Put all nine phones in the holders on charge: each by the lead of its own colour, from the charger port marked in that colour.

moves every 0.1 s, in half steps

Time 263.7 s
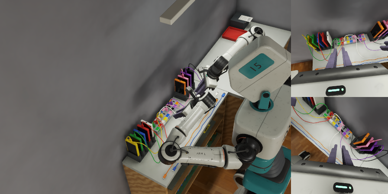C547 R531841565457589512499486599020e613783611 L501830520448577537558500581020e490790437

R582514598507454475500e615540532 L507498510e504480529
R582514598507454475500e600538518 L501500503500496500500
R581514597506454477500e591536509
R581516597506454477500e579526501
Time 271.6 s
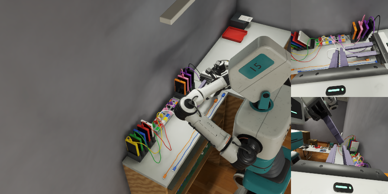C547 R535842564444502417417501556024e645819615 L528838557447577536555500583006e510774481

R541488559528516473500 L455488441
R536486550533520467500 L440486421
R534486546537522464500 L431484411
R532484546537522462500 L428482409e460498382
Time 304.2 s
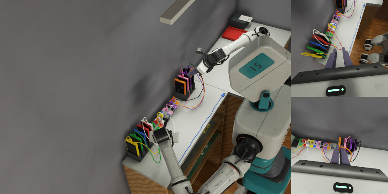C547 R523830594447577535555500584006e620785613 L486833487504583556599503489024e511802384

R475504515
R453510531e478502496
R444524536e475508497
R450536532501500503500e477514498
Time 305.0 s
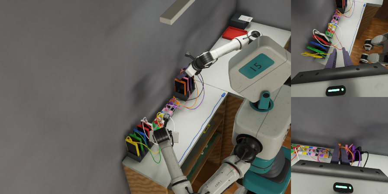C547 R509842604447577535555500583006e613791613 L486833487504583556599503489024e511802384

R494514504
hold
hold
hold
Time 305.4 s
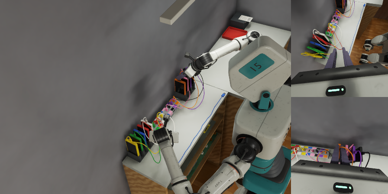C547 R508844605446577535555500584006e612792613 L486833487504583556599503489024e511802384

hold
hold
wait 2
R499504502
R499508502
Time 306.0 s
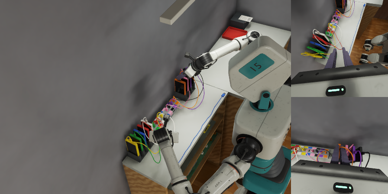C547 R508844605446577535555500584006e612792613 L486833487504583556599503489024e511802384

R500512500
R501514498
R503516499
R503520499
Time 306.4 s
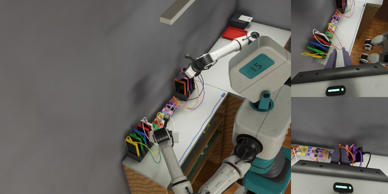C547 R508845605445576536555500584006e612792613 L486833487504583556599503489024e511802384

R504524497
R505530498
R505534498
R505538498
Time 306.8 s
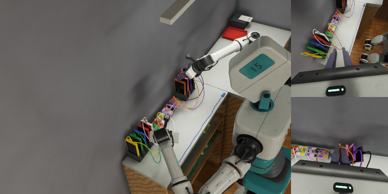C547 R508846605444575537555500584006e613793613 L486833487504583556599503489024e511802384

R505538498
R505540498
R508540497
R508546497
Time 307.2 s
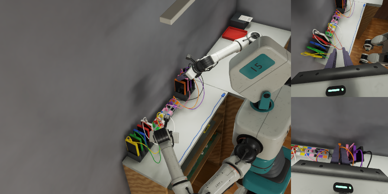C547 R508846604444574537555500584006e613794614 L487833487504583556599503489024e511802384

R508550497
R498502504498500499500
R498502504499500497500
hold
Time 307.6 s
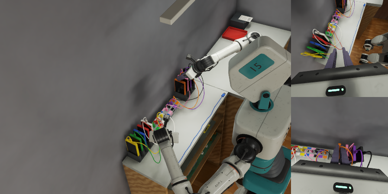C547 R508846605444574537555500584006e613794614 L486834487504583555599503489024e511802384

hold
hold
hold
R500504500500500500510
R500504500500500500509
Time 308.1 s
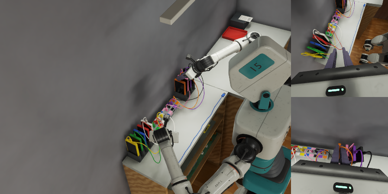C547 R508846605444574537555500584006e613794614 L486833487504583556599503489024e511802384

hold
hold
R507488494 L502500505500496500496
R524466482 L508498517502486501500
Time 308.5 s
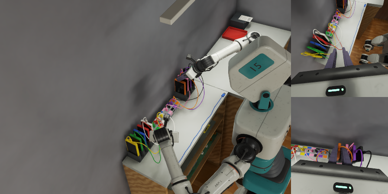C547 R509845604444574537555500584015e613794614 L486833488502583556600503492024e511802384

R546444473500498500509 L514496531504472502500
R564428466499496497500 L520496542504460500500
R580438471502486492500e562474505 L523494550504454500500
R589474489504468482500e587492507 L523494555504450502500
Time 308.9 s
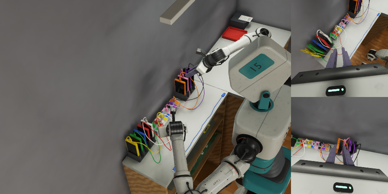C547 R524832597444576533548497588024e623788614 L491832497485581556598503522020e508801387

R593506504505456476500e600516509 L526494558505448503500
R593524513504450473500e596528503 L525494560506446501500
R593528514505450471500e589526497 L524494557507446499500
R593528514505450471500 L524494557507446499500
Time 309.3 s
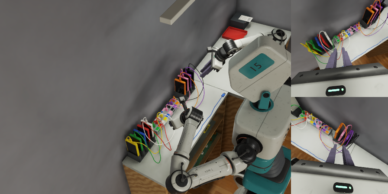C547 R544837600451586517512487598024e644793615 L496831510463579549582503558020e498793404

R593526514506448472500 L525494556506448501500
R593528514506448472500 L522494552506452501500
R593528514507450470500 L517496543506462501500
R591526514505450469500 L512498530504472502500e502468580
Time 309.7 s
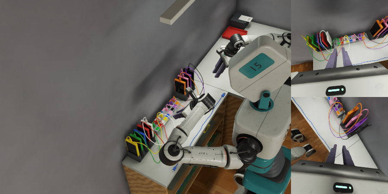C547 R564843603466594505471485595024e658799612 L501830520448577538559501581020e492784432

R584532515505448471500 L508498517502482501500
R570546515506448472500
R551562515506450472500
R529578514506450472500
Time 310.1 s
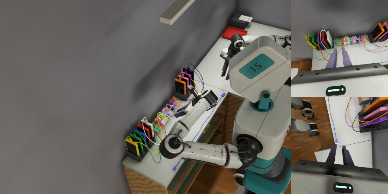C547 R578854606485599499436491576024e662802611 L502830522446576535555500584020e493781438

R516588514506452474500
R509592513506458477500e461498513
R505584509505470485500
R500566504503486493500
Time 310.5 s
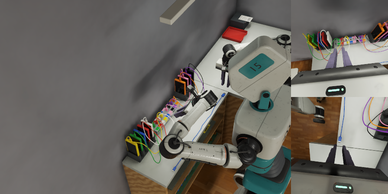C547 R580873608500600500417500556024e655802613 L501830522446576535555500584020e493781438

R502546501
R500522500 L502500501
R500504500499500502500
L500500500
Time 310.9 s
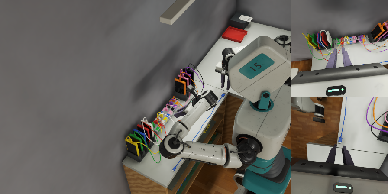C547 R580877608500600500417500555024e654803614 L502830522446576535555500584020e493781438

hold
hold
R496520494500506500500
R494538489500510500500
